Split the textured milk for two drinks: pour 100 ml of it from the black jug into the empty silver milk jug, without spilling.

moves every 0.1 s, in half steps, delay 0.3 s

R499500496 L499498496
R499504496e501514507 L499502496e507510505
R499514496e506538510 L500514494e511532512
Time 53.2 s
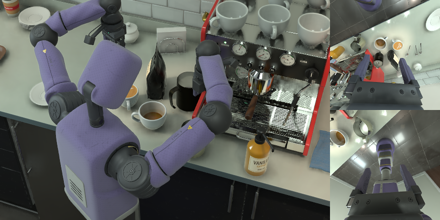C545 R527784545500600500565500424068e529746489 L457779595501600500435500576068e407749576

R499528496e511558512 L502528496e512554516
R502540496e512570513 L500540497e512566516
R500550497e512576513 L500550497e510570515
R499550496e509570510 L499550496e509564513
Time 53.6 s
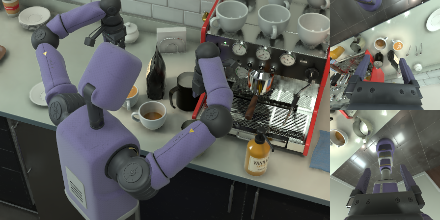C545 R527788545500600500566500424068e531753489 L457782595501600500435500576068e408756578

R498540494e505556509 L499538496e509550508
R498538494e504556510 L499538496e507542505
R499536496e502554511 L499536496e505538503
R499536496e502552511 L499536496e505536503
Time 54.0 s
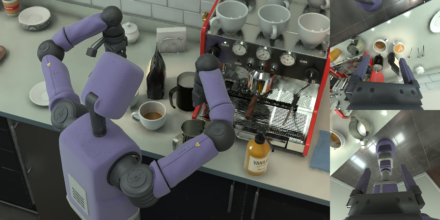C545 R527798545500600500565500424068e533767491 L457793596501600500435500576068e409770580

R499534496e501548510 L500532494e507534502
R499540496e502554511 L500536494e507538502
R499542496e502560511 L499540496e505542503
R499540496e502560511 L499540496e505540503
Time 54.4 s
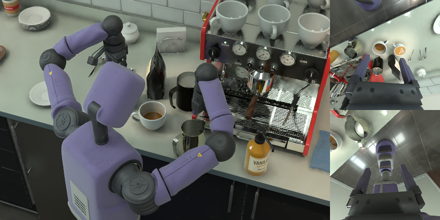C545 R527807545500600500565500424068e534778492 L457801596501600500435500576068e409778580

R499534496e501552513 L499534496e505536503
R499524496e499540511 L499524496e508530503
Re498520507 L499510496e507516502
hold
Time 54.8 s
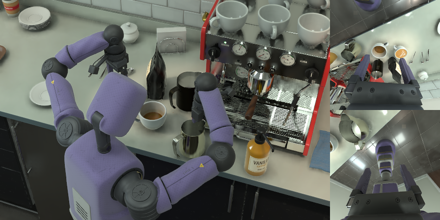C545 R528816545500600500565500424068e535791494 L457811595501600500435500576068e409787580

R498500494
hold
hold
R505492482 L504504499501508499480
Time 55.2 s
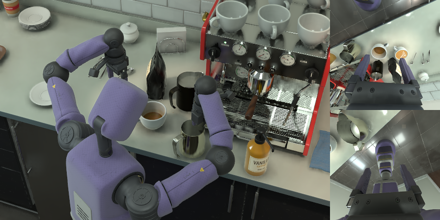C545 R527817545500600500565500424068e535793494 L457811595501600500435500576068e409790581

R512484462 L508506503503520497500
R522472438 L515510508504534496500
R531464417 L522514510507546493500
R533460407e512458417 L526518511509556492500
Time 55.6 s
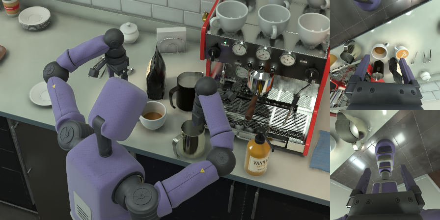C545 R529814540500600500565500424068e537793491 L458813597502600501443500582054e409790581

R531462411e504460417 L527520516510562494500
R524468431e498472438 L527520519513562494500
R516478454e497484463 L529520520513562494500
R507490475e498494483 L529520520514562495500
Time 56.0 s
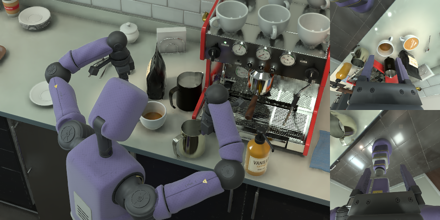C545 R536807523500600501566500424068e540785473 L464816600507600505477497597048e411791582

L527518519517562495500
L529518517519562497500
L529518517519562497500
L529518517520562498500
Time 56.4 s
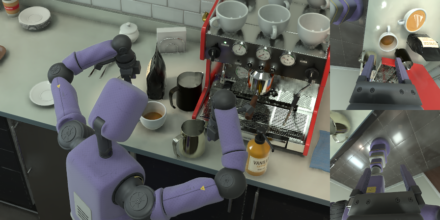C545 R538804517500600500566500424068e539783467 L471821605516598512529484594048e412793583

L529518517521562500500e514498504
L529518517521562500500
L529518517523560501500
L530520519524560503500
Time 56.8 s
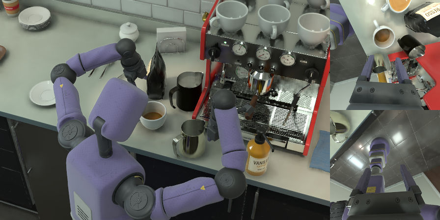C545 R538804517500600500565500424068e539783467 L477825609522596516564473572048e415794583

L530520519524560503500
L530520519527558503500
L530518519527558503500
L530520519528558505500
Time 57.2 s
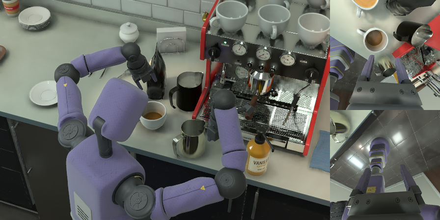C545 R538804517500600500565500424068e539783467 L483830614529593521589466531048e418795584

L530520519529556506500
L532522517529556506500e525504504
L530524519531556508500e524502503
L530526519534556508500
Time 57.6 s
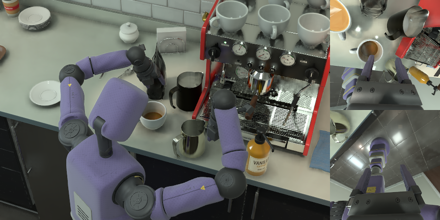C545 R538804517500600500565500424068e539783467 L490835619535590526593468483048e421797585

L530528519534554508500
L527528519532550509500
L525528516529544509500
L516522509521532506500
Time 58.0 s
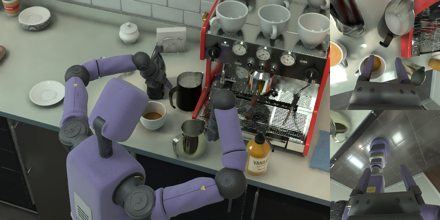C545 R538804517500600500565500424068e539783467 L497841624542585531578483440048e426799586

L510514505514520504500
L503506500507510502500
L500502497
hold
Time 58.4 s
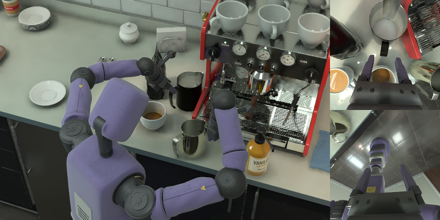C545 R538804517500600500565500424068e539783467 L502846627546582534560500420048e429801587

hold
hold
hold
R499498496 L498496494
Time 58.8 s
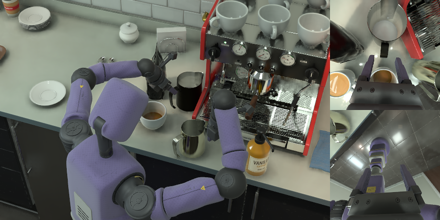C545 R538804517500600500565500424068e539783467 L502847627546582534560500420048e429801587

R498498494
L498496494
hold
hold
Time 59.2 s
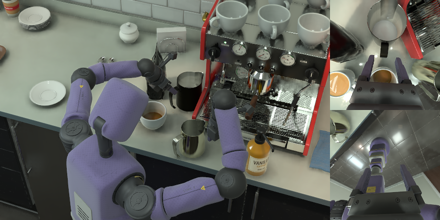C545 R538804517500600500565500424068e539783467 L502846627546582534560500420048e429801587

L503506500
L508516503
L516528509
L522536513
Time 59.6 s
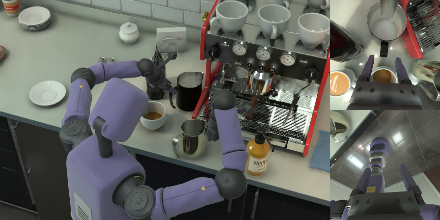C545 R538804517500600500565500424068e539783467 L502847627546582534560500420048e429802587

L525542513
L522540513
L516530509
L510520505
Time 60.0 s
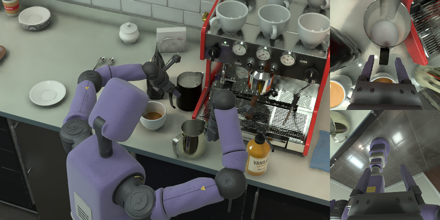C545 R538804517500600500565500424068e539783467 L507855630546582533560499420048e436805587

L504510499
hold
hold
L497498497501500499460
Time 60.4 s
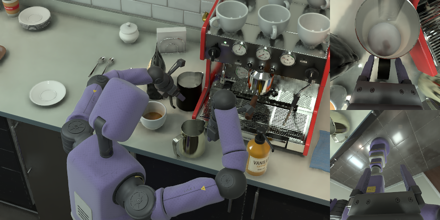C545 R538804517500600500565500424068e539783467 L510860632546582534560499420048e441809586

L497498497501500499460
L498498494500500500460
hold
hold
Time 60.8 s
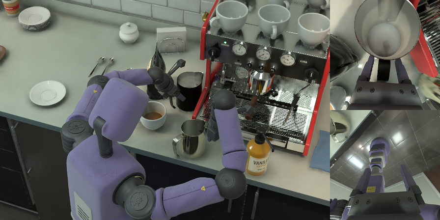C545 R538804517500600500565500424068e539783467 L510860633546582534560500420048e441809586

hold
L499498496500500500460
L499498496500500500469
hold
hold
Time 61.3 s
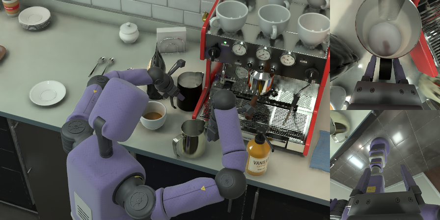C545 R538804517500600500565500424068e539783467 L510860633546582534560499420021e441809586

hold
hold
hold
hold
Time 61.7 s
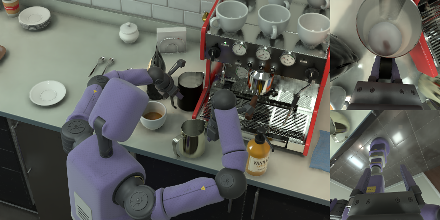C545 R538804517500600500565500424068e539783467 L510860633546582534560499420021e441809586

L498496494
L499488496
L497478497
L499462496
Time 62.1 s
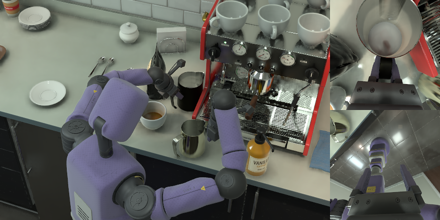C545 R538804517500600500565500424068e539783467 L510860632546582534560499420021e441809586

L499448496
L498442494e503472500
L498444494503500497500
L499456496
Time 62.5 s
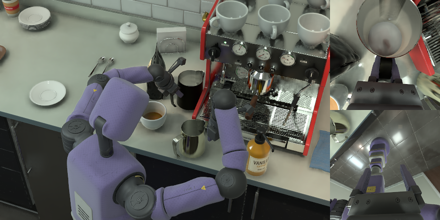C545 R538804517500600500565500424068e539783467 L510856633545583533560499420021e441806586

L500470497
L500484497
L499490496
hold
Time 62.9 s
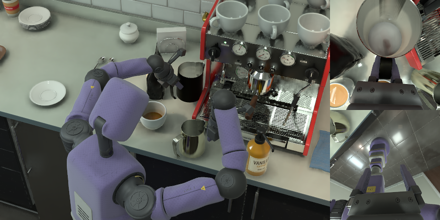C545 R538804517500600500565500424068e539783467 L509846632545583533560500420021e440801586

L498494494503500497500
hold
hold
L495488491503498497500
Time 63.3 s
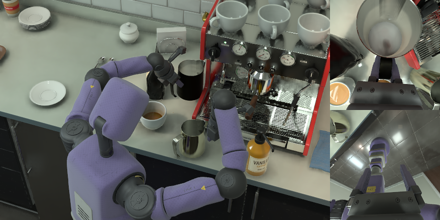C545 R538804517500600500565500424068e539783467 L510845633545583533560500420021e440801586

L491480484502496496500
L485474471502494496500
L479472455502490496500
L477468441500486497500
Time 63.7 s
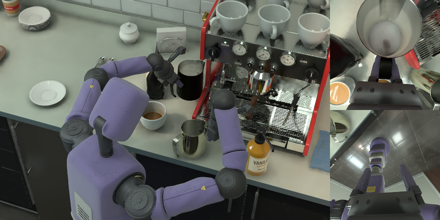C545 R538804517500600500565500424068e539783467 L509844632545582534561500420021e438800586

L477466429499484499500
L481462424499484501500
L485460423497484503500
L492458422493482504500
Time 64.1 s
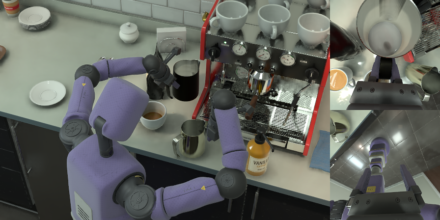C545 R538804517500600500565500424068e539783467 L504839622542582538568499426021e429796586

L496458420491482505500
L499458421491482505500e532464491
L502458418490482506500e539460487
L505458418488482508500
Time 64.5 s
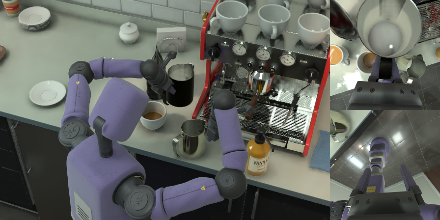C545 R538804517500600500565500424068e539783467 L502831605534586539577498436021e430791585

L509460417488482508500
L512464417485482508500
L516470416484482509500
L519474416483482507500
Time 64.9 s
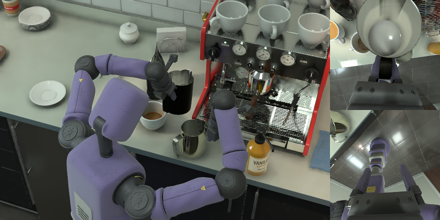C545 R538804517500600500565500424068e539783467 L502822588522591534586498448021e438783582

L521478415480482507500
L521488418478482509500e557486471
L522496422477482507500e554492471
L523506429476482506500e548502476
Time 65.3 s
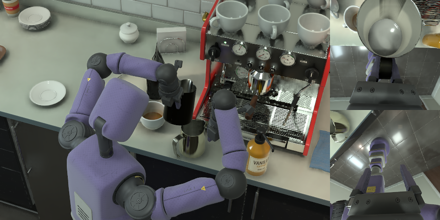C545 R538804517500600500565500424068e539783467 L507816568510597521593498463021e449778577

L521516439474484507500e545512481
L517526450474486507500
L516532464474490507500
L509534484476492506500
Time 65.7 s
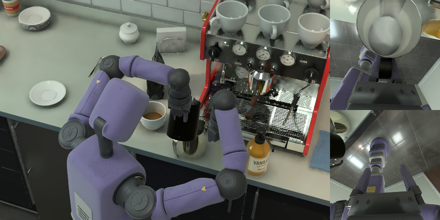C545 R538804516500600500565500424068e539783467 L511818554503600504597498474021e459778572

L507532499481494503500
L502524509486498502500
L499514511491500502500
L497504508
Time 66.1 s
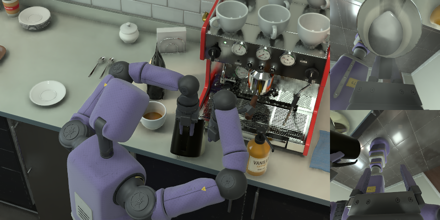C545 R538804516500600500565500424068e539783467 L515825549499599485598499482021e462785573

L496498501500500500500
hold
hold
L497496500
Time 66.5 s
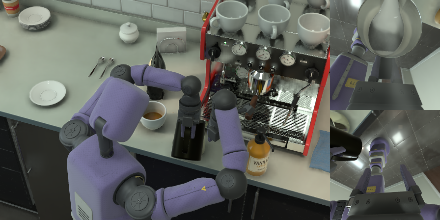C545 R538804517500600500565500424068e539783467 L516829551497598479598499482021e462787574

hold
hold
L496496498500500500500
hold
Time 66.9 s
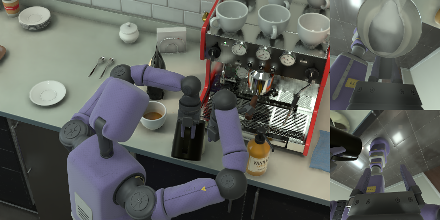C545 R538804517500600500565500424068e539783467 L516829550497598479598499482021e463787574

hold
hold
hold
hold
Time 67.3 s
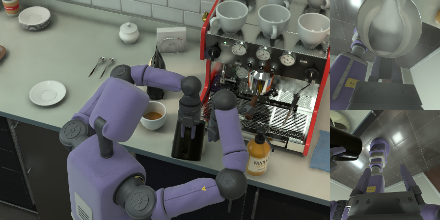C545 R538804517500600500565500424068e539783467 L516829550497598479598499482021e463787574

hold
hold
hold
hold
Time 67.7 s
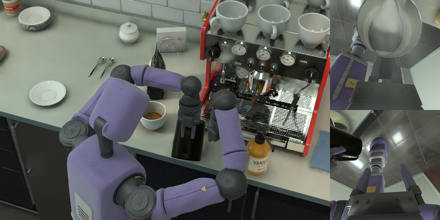C545 R538804517500600500565500424068e539783467 L516829550497598479598499482021e463787574

hold
hold
L497494503496500501500
L497490503493500501500
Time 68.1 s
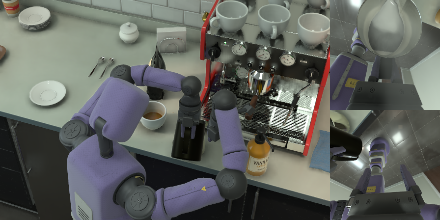C545 R538804517500600500565500424068e539783467 L516829550497598479598499482021e463787574

L497488505491500502500
L497488508487500503500
L498488507486500502500
L498488507489500502500
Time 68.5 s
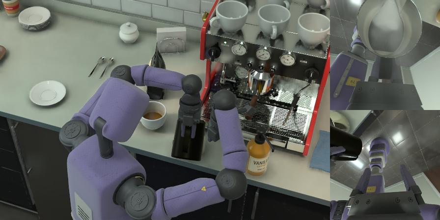C545 R538804517500600500565500424068e539783467 L516828551496597475598499482021e463788574

L497490505490500501500
L496492504493500501500
L497494503496500501500
L497494503496500501500
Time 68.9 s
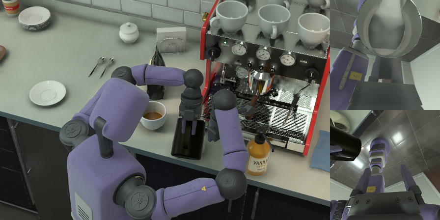C545 R538804517500600500565500424068e539783467 L516826553494593465598500482021e463790575

L496494501496500501500
L496494501
L497494500499500499500
L497496500497500500500
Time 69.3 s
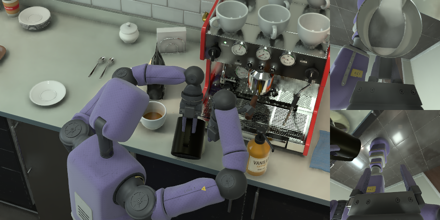C545 R538804517500600500565500424068e539783467 L516826554493592461598500482021e464791575

hold
hold
hold
hold
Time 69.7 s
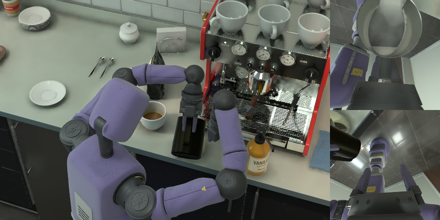C545 R538804517500600500565500424068e539783467 L517826554493591459598500482021e464791575

hold
L493496501
hold
hold
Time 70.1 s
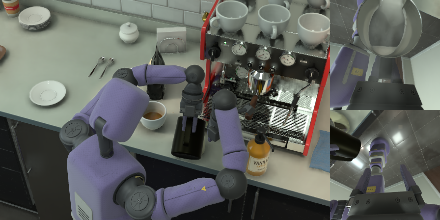C545 R538804517500600500565500424068e539783467 L517826554493591459598500482021e464791575

L494496500
hold
hold
hold
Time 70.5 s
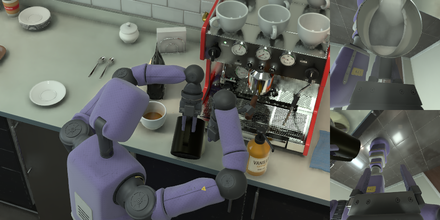C545 R538804517500600500565500424068e539783467 L516826554493591459598500482021e464791575

hold
hold
L497496500
L496494501497500500500
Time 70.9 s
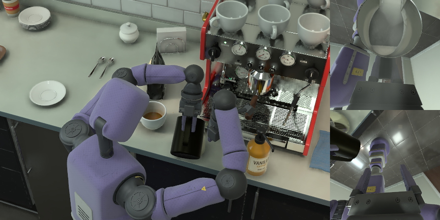C545 R538804517500600500565500424068e539783467 L516826554493591459598500482021e463791575

L496494501
L496494501497500500500
L496496501
L496496501499500501500
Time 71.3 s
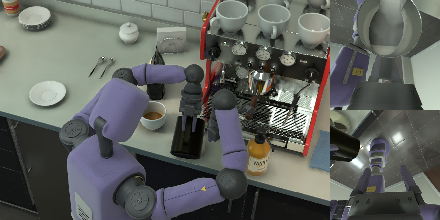C545 R538804517500600500565500424068e539783467 L516825554493590458598500482021e464791575

hold
L496496498497500500500
hold
hold
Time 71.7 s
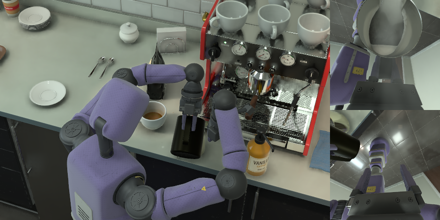C545 R538804517500600500565500424068e539783467 L516825555492590457598500482021e464791575

hold
hold
hold
L496494501
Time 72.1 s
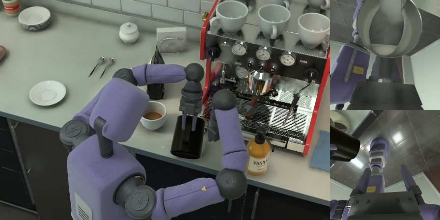C545 R538804517500600500565500424068e539783467 L516825555492589456598500482021e464792575

L496494501497500500500
L496494501496500501500
L496494501496500501500
hold
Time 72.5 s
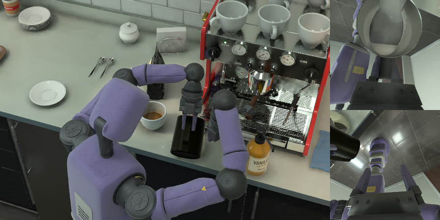C545 R538804517500600500565500424068e539783467 L516825555492589456598500482021e464792575

L497496500497500500500
L496496501
L496494501497500500500
L496494501
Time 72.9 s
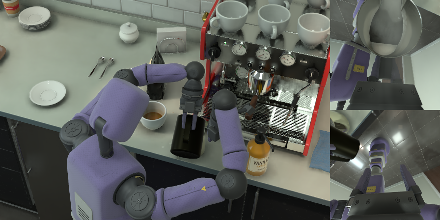C545 R538804517500600500565500424068e539783467 L516825556492588453598500482021e465792575

L497496500499500501500
hold
hold
L495498497503500497500
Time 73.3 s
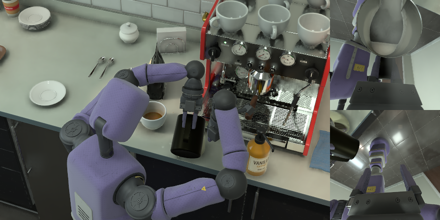C545 R538804517500600500565500424068e539783467 L517824556491587451598500482021e465792574

L493502493509500498500e496494498
L491506487516500497500e496484498
L490508482523500496500
L493510483526500496500
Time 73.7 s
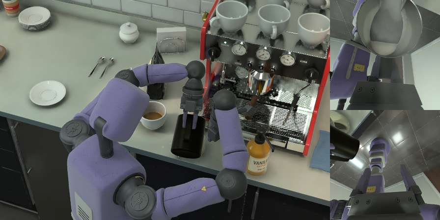C545 R538804517500600500565500424068e539783467 L517825556492588453598500482021e464792575

L494508484523500496500
L494506487517500495500
L493504493511500498500
L495500497507500499500
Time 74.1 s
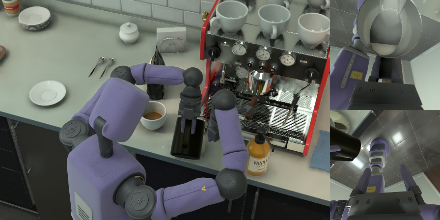C545 R538804517500600500565500424068e539783467 L516827552495595469598500482021e462788575

hold
hold
hold
hold
